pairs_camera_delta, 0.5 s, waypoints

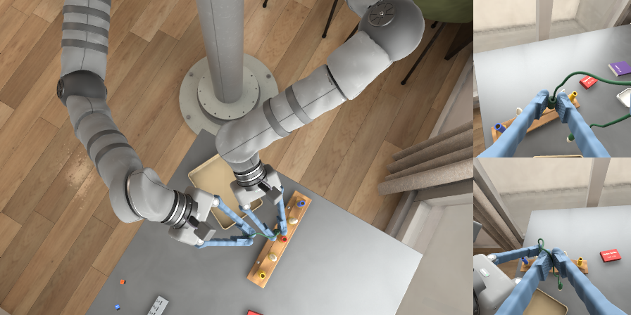R 20 163 724, 75 40 53, -36 92 -18, 1. L 92 171 815, 37 81 46, -89 45 -7, 12. Camera 1826, -1 -20 -98

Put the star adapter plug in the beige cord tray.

R: position x=-30 y=-37 z=+6 rotation rx=+0.0 ry=+3.4 rz=+12.0 grip=-1 | L: position x=-26 y=-24 z=-5 rotation rx=+0.5 ry=+7.1 rz=+36.2 grip=-12
